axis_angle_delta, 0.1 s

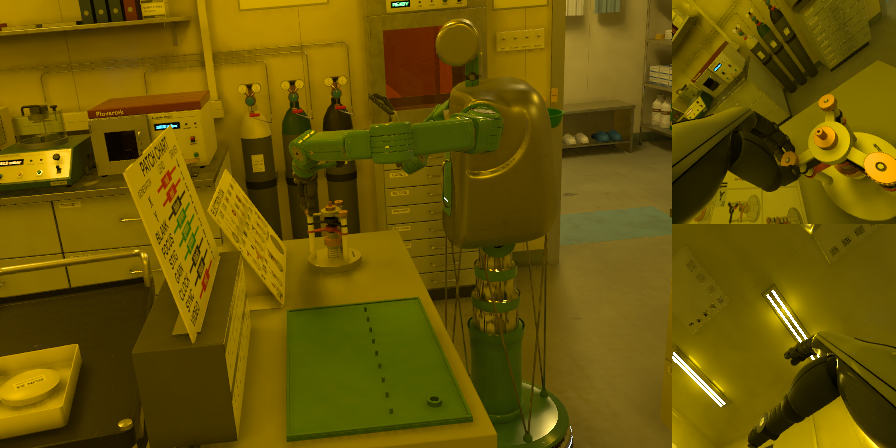R 377 -251 347, 93 0 36, -36 0 93, 96, tips 15 -12 123, 21 106 124, 4 106 125. L 518 181 167, 0 0 -100, -38 92 0, 15, tips 15 -32 124, 23 -62 125, 6 -62 125. Base. Camera 211 1930 702, 13 -94 -31, -99 -11 -8

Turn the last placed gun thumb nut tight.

right position: 0.0 0.0 0.0; thumb: 0.0 0.0 0.0; index: 0.0 0.0 0.0; middle: 0.0 0.0 0.0
left position: 0.0 -0.1 0.1; rotation: 0.00 0.00 -1.00 7.0; gripper: 0.0; thumb: 0.4 -3.3 -1.5; index: -0.2 1.7 -0.6; middle: 0.0 1.5 -0.8
base: 0.0 0.0 0.0
